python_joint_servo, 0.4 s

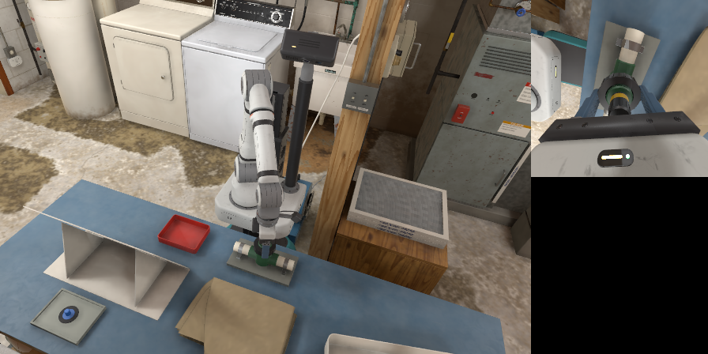R joints -29 4 120 0 56 -82, 402 194 97, 0 1 -100, 93 36 0, 70. Torso joints 351. Base. Camera 1112 390 1013, -73 -22 -65, -34 94 7
arm.servo_j([-0.513, 0.071, 2.099, 0.008, 0.970, -1.435])
arm.gripper.move(0.070)
torso.move(0.351)
base.move(0.000, 0.000, 0.000)

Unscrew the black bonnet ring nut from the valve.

arm.servo_j([-0.518, 0.065, 2.106, -0.003, 0.963, -2.291])
arm.gripper.move(0.058)
